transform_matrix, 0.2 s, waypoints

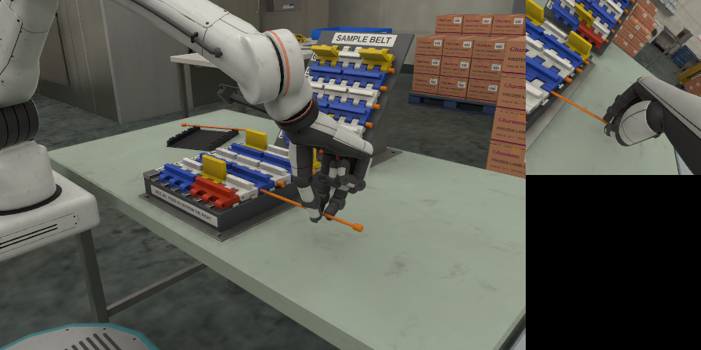R 382 -564 58, 0 0 -100, 100 -5 0, 0, tips 21 55 176, 34 75 178, 9 77 177, -15 61 79, -31 59 73. Base. Camera -164 -1003 402, 64 68 -37, 72 -69 -3
matrix: 0.048 0.999 -0.005 0.382 0.999 -0.048 0.005 -0.564 0.005 -0.005 -1.000 0.058; gripper: 0.000; thumb: 0.021 0.055 0.176; index: 0.034 0.075 0.178; middle: 0.009 0.077 0.177; ring: -0.015 0.061 0.079; little: -0.031 0.059 0.073
base: 0.000 0.000 0.000

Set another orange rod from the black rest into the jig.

matrix: 0.048 0.999 -0.005 0.382 0.999 -0.048 0.006 -0.553 0.006 -0.005 -1.000 0.058; thumb: 0.024 0.077 0.168; index: 0.031 0.064 0.174; middle: 0.008 0.066 0.172; ring: -0.014 0.061 0.079
